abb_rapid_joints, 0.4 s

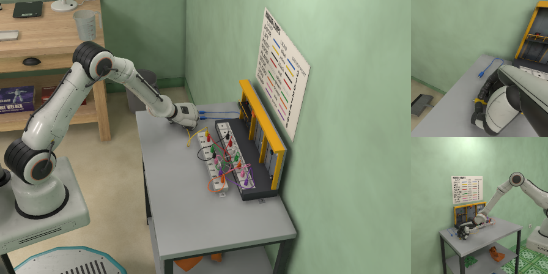R joints -22 44 101 -9 -13 56, 712 329 797, 6 48 -87, 99 -13 0, 0, tips 25 51 153, 26 79 156, 9 61 100, -14 57 89, -30 57 80. Torso joints 510. Base. Camera 66 -1074 2033, 37 66 -65, 89 -45 4
MoveAbsJ [-22.1,43.5,101.4,-9.3,-12.5,56.2], vmax, fine, tool0;
g_MoveTo 0.0;
Set_thumb [24.9,50.7,153.1];
Set_index [26.1,78.8,155.6];
Set_middle [9.4,60.7,99.8];
Set_ring [-13.6,56.9,88.9];
Set_little [-29.8,56.5,79.5];
Set_torso [510.1];
Set_base [0.0,0.0,0.0];

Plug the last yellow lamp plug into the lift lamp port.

MoveAbsJ [-22.0,42.4,102.1,-9.7,-12.9,56.7], vmax, fine, tool0;
g_MoveTo 0.4;
Set_thumb [26.0,63.8,148.3];
Set_index [28.2,65.9,149.8];
Set_middle [9.4,60.8,92.2];
Set_ring [-14.5,57.9,82.3];
Set_little [-29.8,58.1,74.4];
Set_base [-0.1,0.1,0.0];
